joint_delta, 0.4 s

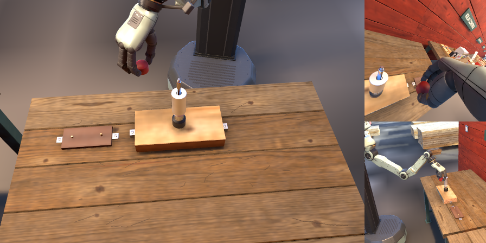R joints 13 53 83 -13 -101 14, 789 -193 269, 0 -1 -100, 83 -55 0, 32, tips 19 30 149, 31 81 150, 8 81 149, -14 52 67. Torso joints 520. Base. Camera 1382 25 905, -55 -9 -83, -17 99 1

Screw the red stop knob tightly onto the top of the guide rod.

R493576414680525298485t502517496i499492498m500492497r500500500 B500500500
